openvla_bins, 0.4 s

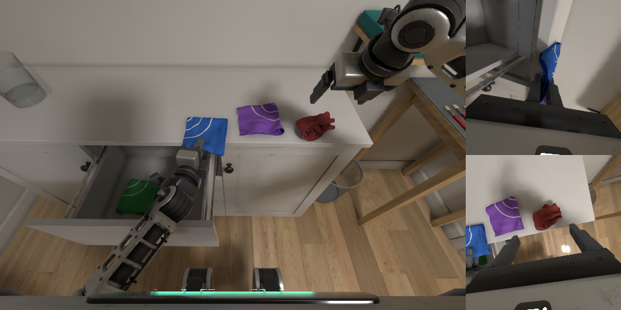R 242 -131 440, 1 18 98, 100 2 -1, 100. L -95 -30 567, 14 -64 75, 3 -76 -65, 12. Base. Head 0 54. Camera 1251, 0 -58 -81

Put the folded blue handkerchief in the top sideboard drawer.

128 128 128 128 128 128 231 127 126 125 123 127 129 14 128 128 128 128 128
